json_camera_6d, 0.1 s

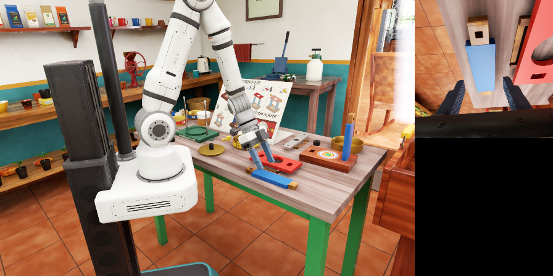R 203 86 896, 40 91 -3, 70 -29 65, 59. Base. Camera 477, -6 -93 -36
{"arm": {"position": [0.203, 0.086, 0.896], "rotation": [-0.589, 0.283, 0.757, 0.699, -0.291, 0.653], "gripper": 0.059}, "base": [0.000, 0.000, 0.000]}

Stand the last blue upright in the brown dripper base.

{"arm": {"position": [0.206, 0.095, 0.898], "rotation": [-0.590, 0.283, 0.757, 0.699, -0.290, 0.653], "gripper": 0.059}, "base": [0.000, 0.000, 0.000]}
